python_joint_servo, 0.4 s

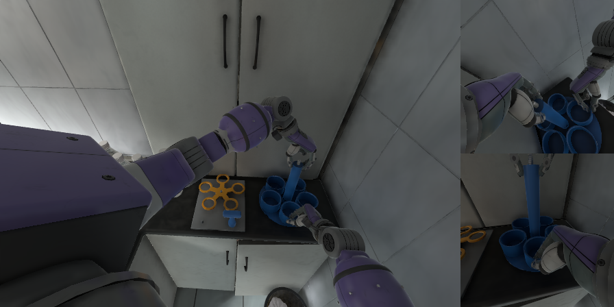R joints 36 5 -49 67 33 -36 38, 473 120 843, -11 55 -83, 98 19 0, 0, tips 15 41 124, 17 52 125, 6 45 63, -10 43 56. L joints 59 29 -35 66 69 -75 -40, 565 175 1007, -1 1 -100, -56 83 1, 25, tips 15 -27 124, 24 -68 125, 5 -66 124, -10 -42 57. Torso joints 541. Base. Head 40 40. Camera 66 55 1445, 59 49 -64, 64 -77 0
right.servo_j([0.624, 0.086, -0.847, 1.171, 0.573, -0.633, 0.655])
right.gripper.move(0.000)
right.move_thumb(0.015, 0.041, 0.124)
right.move_index(0.017, 0.052, 0.125)
right.move_middle(0.006, 0.045, 0.063)
right.move_ring(-0.010, 0.043, 0.056)
left.servo_j([1.032, 0.498, -0.615, 1.157, 1.196, -1.302, -0.705])
left.gripper.move(0.025)
left.move_thumb(0.015, -0.027, 0.124)
left.move_index(0.024, -0.068, 0.125)
left.move_middle(0.005, -0.066, 0.124)
left.move_ring(-0.010, -0.042, 0.057)
torso.move(0.541)
base.move(0.000, 0.000, 0.000)
head.move(0.698, 0.700)

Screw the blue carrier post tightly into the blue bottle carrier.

right.servo_j([0.626, 0.086, -0.846, 1.170, 0.575, -0.633, 0.655])
right.move_thumb(0.021, 0.068, 0.111)
right.move_index(0.021, 0.027, 0.112)
left.servo_j([1.092, 0.462, -0.623, 1.019, 1.289, -1.376, -0.940])
left.gripper.move(0.010)
left.move_thumb(0.017, -0.045, 0.118)
left.move_index(0.023, -0.058, 0.122)
left.move_middle(0.005, -0.058, 0.121)
left.move_ring(-0.010, -0.043, 0.056)
